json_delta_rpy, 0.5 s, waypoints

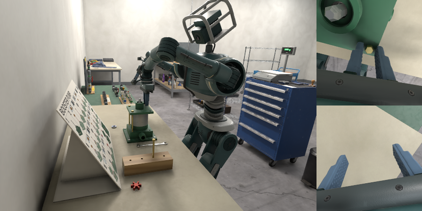R 316 -516 254, 35 -36 -87, -71 -71 0, 79. L 355 -100 183, 0 0 -100, 7 -100 0, 22. Base. Camera 638 1021 523, -29 -91 -29, -95 29 4

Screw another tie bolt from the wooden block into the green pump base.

{"right": {"position": {"x": 0.2, "y": 0.1, "z": -0.3}, "rotation": {"roll": -0.1, "pitch": -0.1, "yaw": 0.9}}, "left": {"position": {"x": 0.2, "y": 0.0, "z": -0.1}, "rotation": {"roll": 0.0, "pitch": 0.0, "yaw": 42.4}}, "base": {"forward": 0.1, "left": 0.3, "turn_left": 0.0}}
